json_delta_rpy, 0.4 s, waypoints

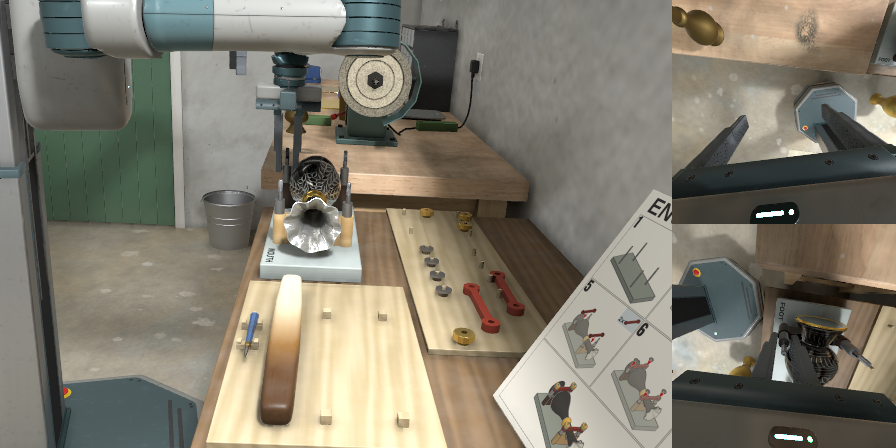R 437 -50 918, 0 0 -100, 97 -25 0, 23. L 380 332 1078, 0 0 -100, 0 -100 0, 128. Base. Camera 180 -1302 1237, 27 91 -33, 96 -26 5

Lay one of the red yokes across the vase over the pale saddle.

{"right": {"position": {"x": 0.9, "y": -1.5, "z": 52.6}}, "left": {"position": {"x": 0.0, "y": -0.1, "z": 0.0}}}
